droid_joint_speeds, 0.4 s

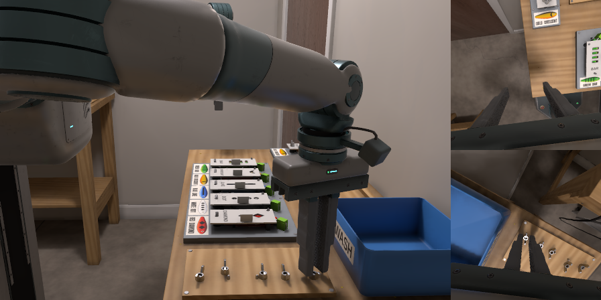R joints 110 59 -118 104 -82 77 -69, 577 -394 23, 0 0 -100, -94 -35 0, 15. L joints 93 63 -73 128 104 -105 68, 449 324 135, 0 0 -100, 2 -100 0, 80. Torso joints 623. Base. Camera 427 -909 350, 4 96 -28, 100 -4 0

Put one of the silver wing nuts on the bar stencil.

[0.00, 0.00, 0.00, 0.00, 0.00, 0.00, 0.00, 1.00, 0.00, 0.00, 0.00, 0.00, 0.00, 0.00, 0.00, 0.37, 0.000, 0.000, 0.000, 0.000]
